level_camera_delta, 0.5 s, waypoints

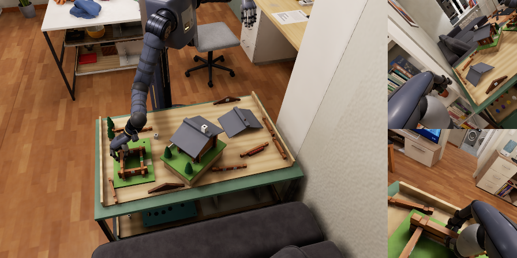R -346 1057 770, 1 97 -23, -98 -3 -17, 7, tips 15 35 124, 23 57 126, 7 58 125, -10 43 56, -22 42 51. L 287 765 1513, 2 97 -26, -8 26 96, 96, tips 15 12 123, 21 -106 124, 4 -106 125, -13 -107 122, -28 -104 102. Base. Camera 1144, 0 74 67, 100 1 0

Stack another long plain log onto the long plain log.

R499507499500500500493t501504499i500498500m499497499r500500500l501499501 L500500500 B500500500
